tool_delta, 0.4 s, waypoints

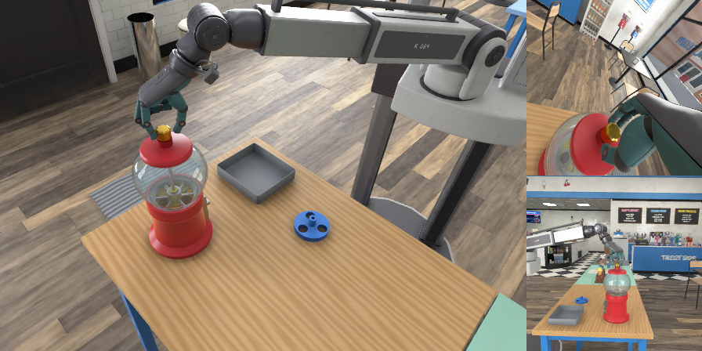R -191 485 650, 1 100 -1, -95 1 -30, 34, tips 15 23 122, 24 72 123, 6 72 123, -9 31 77, -18 33 68. Base. Camera 835, 2 68 73, 100 -3 0

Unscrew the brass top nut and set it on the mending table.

R501503499499500603499t500501500i500500500m500500500r500501501l500500503
